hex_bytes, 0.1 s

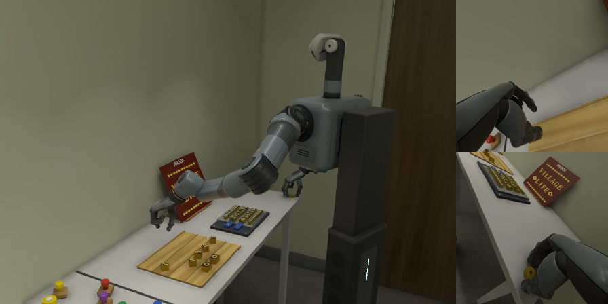R 357 797 2048, 1 100 -1, -100 1 -7, 33, tips 16 22 124, 26 71 125, 6 71 124, -13 40 67. L -229 680 1400, -3 100 2, 98 4 -22, 16, tips 16 -24 123, 25 -68 125, 6 -44 75, -13 -40 66. Base. Camera 1613, 1 27 96, 100 -2 0

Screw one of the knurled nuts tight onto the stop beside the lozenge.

8058007EA800800800A93800800800800800800800800800800800800800800800800800800D54800800800800800800800800800800800800800800800
